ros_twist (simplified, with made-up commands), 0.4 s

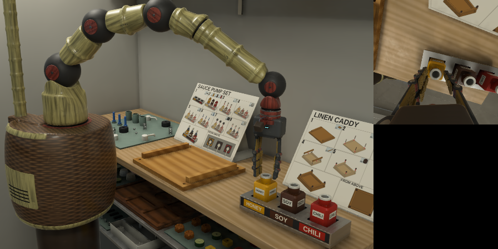R 230 -723 139, -1 0 -100, 7 -100 -1, 45. Base. Camera -969 -1260 664, 78 56 -28, 58 -82 0

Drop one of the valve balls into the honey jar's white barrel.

twist: {linear: {x: 0.004, y: 0.006, z: 0.034}, angular: {x: 0.00, y: 0.00, z: 0.00}}
gripper: {position: 0.052}
cmd_vel: {linear: {x: 0.000, y: 0.000}, angular: {z: 0.000}}
